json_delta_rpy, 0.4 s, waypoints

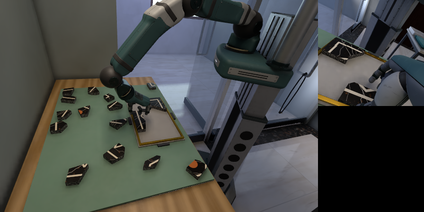R 441 285 59, 13 -23 -96, -94 -34 -5, 33, tips 15 13 124, 15 80 126, 6 44 74. Base. Camera 261 866 515, 13 -82 -56, -97 -23 11

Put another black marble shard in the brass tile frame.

{"arm": {"position": {"x": -50.3, "y": 43.3, "z": 23.8}, "rotation": {"roll": 1.8, "pitch": -20.9, "yaw": -18.9}, "grip": 0.55, "thumb": {"thumb_x": 0.0, "thumb_y": -12.4, "thumb_z": 0.0}, "index": {"index_x": 0.0, "index_y": 13.0, "index_z": 0.0}, "middle": {"middle_x": 0.0, "middle_y": 0.0, "middle_z": 0.1}}}
